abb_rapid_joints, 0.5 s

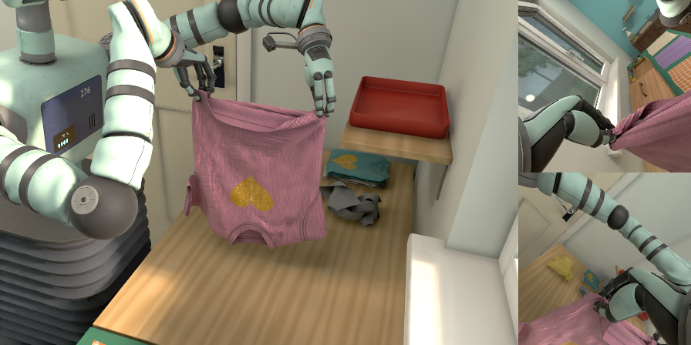R joints 85 30 -26 121 112 -113 59, 378 40 411, 18 15 -97, 28 94 20, 1, tips 14 35 103, 17 48 105, 3 48 104. L joints 111 52 -77 75 131 -58 -3, 616 41 415, 21 -16 -97, -44 87 -23, 0, tips 11 -31 106, 18 -42 105, 3 -41 106. Torso joints 229. Base. Camera 719 -689 723, -24 82 -52, 95 30 2
T_ROB_R: MoveAbsJ [84.8,29.5,-26.1,120.8,111.9,-113.2,58.7], vmax, fine, tool0;
T_ROB_R: g_MoveTo 0.8;
T_ROB_R: Set_thumb [13.8,34.7,102.7];
T_ROB_R: Set_index [17.1,48.2,104.7];
T_ROB_R: Set_middle [3.2,47.9,104.0];
T_ROB_L: MoveAbsJ [110.7,52.4,-76.9,75.1,131.4,-58.0,-3.3], vmax, fine, tool0;
T_ROB_L: g_MoveTo 0.0;
T_ROB_L: Set_thumb [11.5,-30.9,105.5];
T_ROB_L: Set_index [17.6,-42.0,105.5];
T_ROB_L: Set_middle [2.7,-41.2,106.0];
Set_torso [228.5];
Set_base [0.0,0.0,0.0];

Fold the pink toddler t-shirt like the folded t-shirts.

T_ROB_R: MoveAbsJ [90.6,29.3,-22.3,116.1,116.7,-112.2,59.0], vmax, fine, tool0;
T_ROB_R: g_MoveTo 0.0;
T_ROB_R: Set_thumb [13.9,42.5,99.8];
T_ROB_R: Set_index [16.9,41.8,102.3];
T_ROB_R: Set_middle [3.4,45.6,103.0];
T_ROB_L: MoveAbsJ [113.3,52.7,-73.6,70.7,135.9,-64.4,-5.5], vmax, fine, tool0;
T_ROB_L: Set_thumb [13.8,-46.6,100.4];
T_ROB_L: Set_index [16.8,-32.7,102.2];
T_ROB_L: Set_middle [3.6,-35.4,103.0];
Set_base [0.0,-0.1,0.0];
